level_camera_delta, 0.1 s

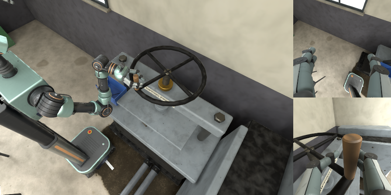R -29 677 516, 91 25 -33, -34 0 -94, 17, tips 0 -16 146, 12 17 148, -12 19 148. L -879 504 998, 12 77 62, 97 4 -24, 126, tips 0 75 145, 12 -74 147, -12 -74 147. Camera 1247, 0 85 52, 100 0 0

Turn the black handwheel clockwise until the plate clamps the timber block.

R483502564503484506495t500500500i500497500m500494499 L498501502500500500500
